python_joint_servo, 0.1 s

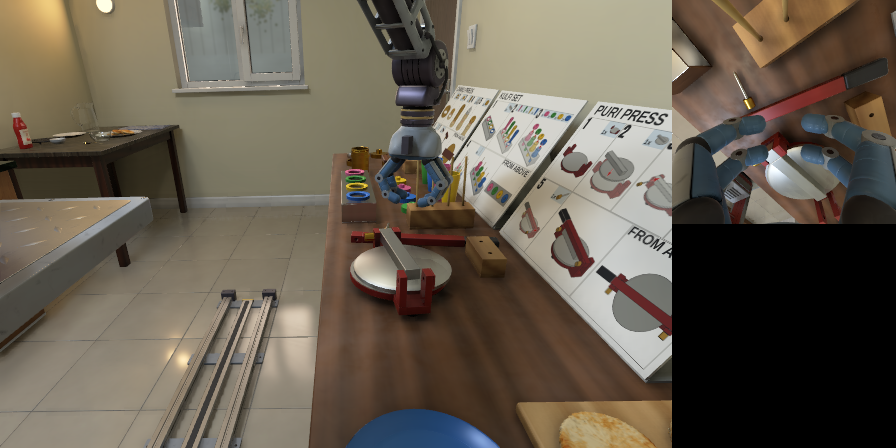R joints -51 65 66 -1 51 83, 644 546 86, -2 -3 -100, 86 -51 0, 34, tips 18 -25 131, 18 25 131, -18 26 130, -18 -25 131. Torso joints 535. Base. Camera 508 -172 331, -2 93 -37, 100 1 -3
arm.servo_j([-0.898, 1.138, 1.159, -0.013, 0.881, 1.442])
arm.gripper.move(0.034)
arm.move_thumb(0.018, -0.025, 0.131)
arm.move_index(0.018, 0.025, 0.131)
arm.move_middle(-0.018, 0.026, 0.130)
arm.move_ring(-0.018, -0.025, 0.131)
torso.move(0.535)
base.move(0.000, 0.000, 0.000)

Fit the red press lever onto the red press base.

arm.servo_j([-0.868, 1.187, 1.069, 0.012, 0.940, 1.815])
